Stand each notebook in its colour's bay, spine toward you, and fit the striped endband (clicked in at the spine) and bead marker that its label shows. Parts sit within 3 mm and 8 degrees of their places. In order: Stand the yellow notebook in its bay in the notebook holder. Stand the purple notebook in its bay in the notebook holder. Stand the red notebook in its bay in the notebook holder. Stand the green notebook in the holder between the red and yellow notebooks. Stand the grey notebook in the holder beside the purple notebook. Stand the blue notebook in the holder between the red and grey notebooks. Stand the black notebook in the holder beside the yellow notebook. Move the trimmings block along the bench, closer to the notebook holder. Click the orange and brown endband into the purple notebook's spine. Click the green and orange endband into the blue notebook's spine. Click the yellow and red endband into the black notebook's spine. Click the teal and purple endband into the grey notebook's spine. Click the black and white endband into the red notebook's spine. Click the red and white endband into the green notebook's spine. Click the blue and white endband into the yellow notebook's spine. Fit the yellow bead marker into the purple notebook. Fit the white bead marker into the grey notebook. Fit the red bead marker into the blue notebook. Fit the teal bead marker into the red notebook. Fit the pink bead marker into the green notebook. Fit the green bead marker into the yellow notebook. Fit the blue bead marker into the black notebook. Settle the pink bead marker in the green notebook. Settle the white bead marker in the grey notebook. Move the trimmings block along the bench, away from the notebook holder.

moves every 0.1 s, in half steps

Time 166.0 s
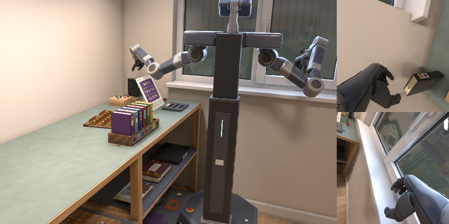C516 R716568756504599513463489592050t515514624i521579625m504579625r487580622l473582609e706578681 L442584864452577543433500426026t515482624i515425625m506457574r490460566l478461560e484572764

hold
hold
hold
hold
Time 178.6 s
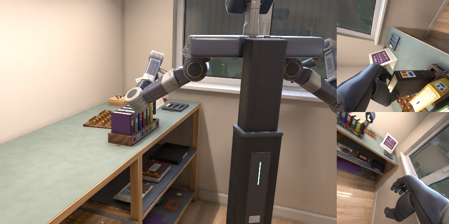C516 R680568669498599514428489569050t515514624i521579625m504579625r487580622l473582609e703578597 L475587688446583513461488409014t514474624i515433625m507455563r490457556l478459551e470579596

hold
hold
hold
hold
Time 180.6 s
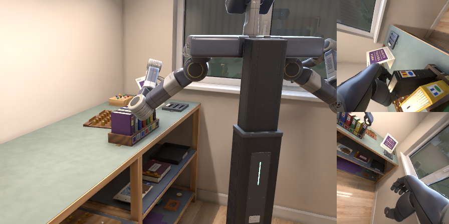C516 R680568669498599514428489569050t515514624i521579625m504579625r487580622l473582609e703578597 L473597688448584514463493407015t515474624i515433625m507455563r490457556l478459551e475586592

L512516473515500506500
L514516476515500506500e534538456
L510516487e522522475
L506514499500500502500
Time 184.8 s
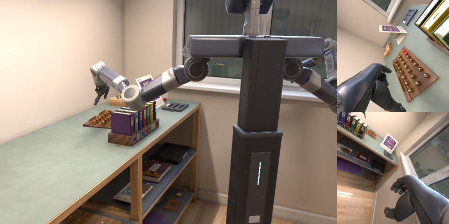C516 R680568669498599514428489569050t515514624i521579625m504579625r487580622l473582609e703578597 L409602676467593515475507403071t515512623i515395624m507457574r490460566l479461559e467575589

L459586490499496494500e503506523
L479576493501496496500
L492556497
L500530498500500498500
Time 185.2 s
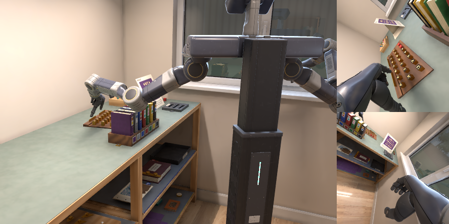C516 R680568669498599514428489569050t515514624i521579625m504579625r487580622l473582609e703578597 L405617675470594515477508403071t515512623i515395624m507457574r490460566l479461559e469577593

hold
hold
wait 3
Lt500501500i500498499m499499501
Lt500507497i501492496m499498511r500501505l500500502
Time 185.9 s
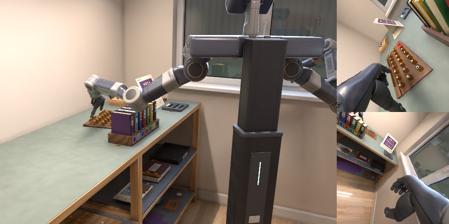C516 R680568669498599514428489569050t515514624i521579625m504579625r487580622l473582609e703578597 L405617675470594515477508403072t515513623i515395624m506456575r490460566l479461559e469577593

Lt500515492i503483490m498473534r498491529l501501515
Lt502520487i505479487m498435538r495455548l497480540
Lt499516487i505482486m499420521r494421536l492438539
Lt500510491i503489490m500441502r498426513l489416509
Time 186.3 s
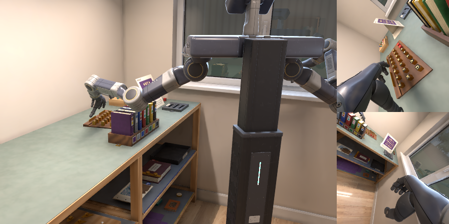C516 R680568669498599514428489569050t515514624i521579625m504579625r487580622l473582609e703578597 L405617675470594515477508403096t515534610i521373610m504388615r484404616l473425606e469577593

Lt499505495i501495495r503455493l491435486
Lt498502498m500489495r504484494l498469480
Lt500501499r502489494l501491491
Ll502496496 B502500500
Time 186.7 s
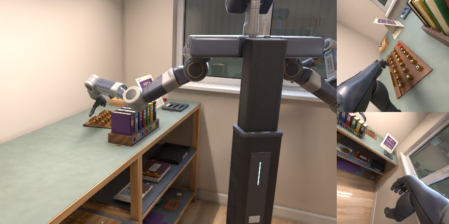C516 R680568669498599514428489569050t515514624i521579625m504579625r487580622l473582609e703578597 L405617675470594515477508403096t514536606i521370607m504370608r488373607l469376584e469577593

B507500499
B514500497
B522500495
B530500493
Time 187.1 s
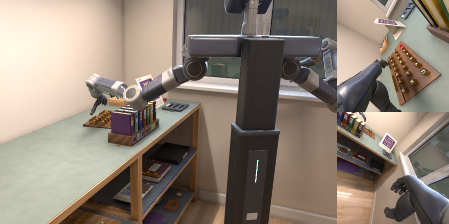C516 R680568675498599514429489569050t515514624i521579625m504579625r487580622l473582609e703578602 L405617684470594515476508403096t515537606i521370607m504369608r488370605l470376584e468577600

B537500492
B542500491
L500500500 B547500490
B552499489
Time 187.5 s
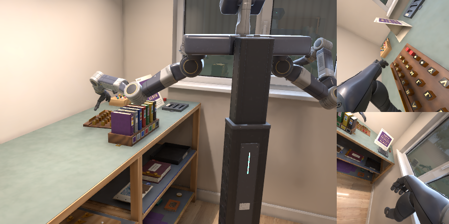C516 R681568692499599514431489571050t515514624i521579625m504579625r487580622l473582609e701578617 L406617708471594516473508404096t515537606i521370607m504369608r488370605l470376584e467577621

B556499488
B558500487
B560500486
B562499486
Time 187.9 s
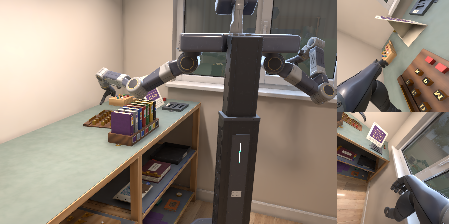C516 R682568714499599514434489574050t515514624i521579625m504579625r487580622l473582609e699578638 L408617742472594517469508405096t515537606i521370607m504369608r488370605l470376584e465577651

B562499487
B561500487
B559500487
B556499487
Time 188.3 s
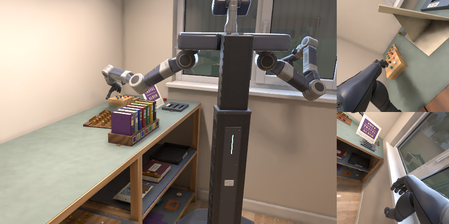C516 R684568737500599514437489577050t515514624i521579625m504579625r487580622l473582609e698578660 L412617775472594518466508406096t515537606i521370607m504369608r488370605l470376584e465577683

B552499488
B548500490
B543500491
B536500492
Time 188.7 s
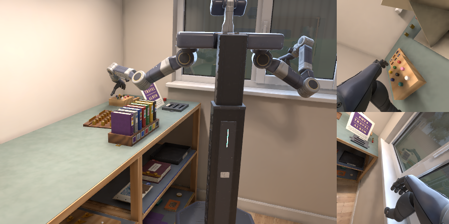C516 R687568754500599514439489579050t515514624i521579625m504579625r487580622l473582609e698578677 L416617801473594519463508408096t515537606i521370607m504369608r488370605l470376584e466577708

B530500493
B523500495
B516500497
B508500498
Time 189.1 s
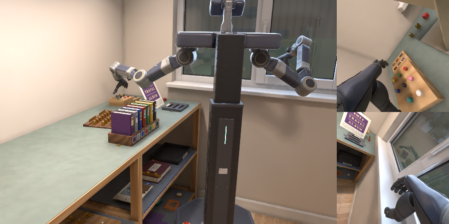C516 R688568762500599514440489580050t515514624i521579625m504579625r487580622l473582609e699578686 L417617812473594519461508408096t515537606i521370607m504369608r488370605l470376584e467577720

hold
hold
hold
hold
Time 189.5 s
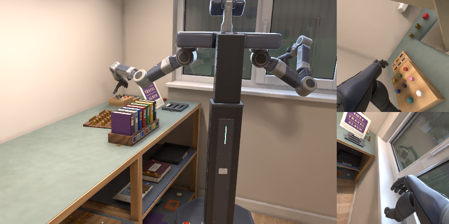C516 R688568761500599514441489580050t515514624i521579625m504579625r487580622l473582609e699578686 L418617812473594519461508408096t515537606i521370607m504369608r488370605l470376584e467577721

hold
hold
hold
hold
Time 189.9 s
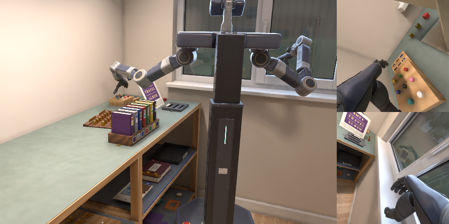C516 R688568761500599514440489580050t515514624i521579625m504579625r487580622l473582609e699578686 L418617813473594519461508408096t515537606i521370607m504369608r488370605l470376584e467577721

L502518498t500499501m500501501r500502502l500501501
L506540500t500496503i500503502m500502501
L506550502t500498502i500502502m500503502
R500500500 L504548500t500495503i500504502m500502501l500499499
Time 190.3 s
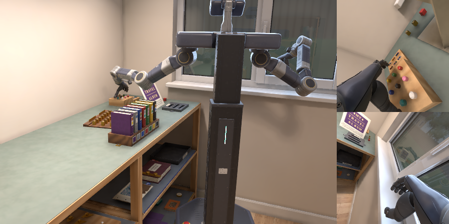C516 R688568761500599514440489580050t515514624i521579625m504579625r487580622l473582609e699578686 L418626813473594519461508408096t515534609i521372609m504372609r488371607l470378588e469580722

L504540500t500500501i500500501m500501502
L502530498t500496502i500502501m500501500
L500526498t500502499i500498499m500499500r500501501
L502526498i500499500m500500501r499500500
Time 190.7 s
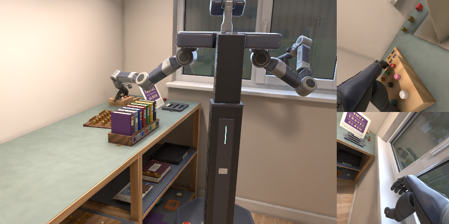C516 R688568761500599514440489580050t515514624i521579625m504579625r487580622l473582609e699578687 L418632812472594519462507408096t513536607i521373609m504372610r488372607l470377586e470581724

L504522500t502499501i500499500m500500501
Lt502500500i500508506m500508506r500508507l502508508
L502516502502500498500i500514510m500513509r500512509l502511511
Lt503498502i500506505m500505504r500506505l501504505
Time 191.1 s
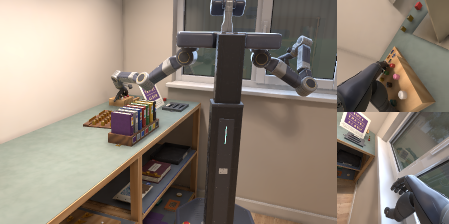C516 R689568761500599514440489580050t515514624i521579625m504579625r487580622l473582609e699578687 L418632813472594519462507408096t512536607i521376613m504377616r487380614l472385594e470581724

Lt503493506i500501500m500497497
Lt503492506
hold
Lt503495503i500503501m500501499
